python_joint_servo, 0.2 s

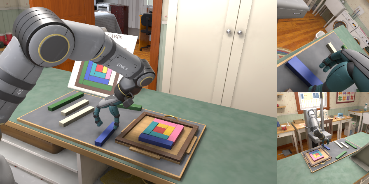R joints 50 33 31 95 16 75 -123, 408 -81 54, 0 0 -100, -13 99 0, 43, tips 12 11 105, 18 67 105, 4 67 105. Torso joints 486. Base. Camera -163 -468 466, 82 41 -39, 45 -89 4
arm.servo_j([0.868, 0.576, 0.549, 1.657, 0.279, 1.317, -2.154])
arm.gripper.move(0.043)
arm.move_thumb(0.012, 0.011, 0.105)
arm.move_index(0.018, 0.067, 0.105)
arm.move_middle(0.004, 0.067, 0.105)
torso.move(0.486)
base.move(0.000, 0.000, 0.000)

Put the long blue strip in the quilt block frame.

arm.servo_j([0.865, 0.593, 0.544, 1.664, 0.274, 1.295, -2.160])
arm.gripper.move(0.038)
arm.move_thumb(0.012, 0.016, 0.105)
arm.move_index(0.018, 0.062, 0.105)
arm.move_middle(0.004, 0.062, 0.105)
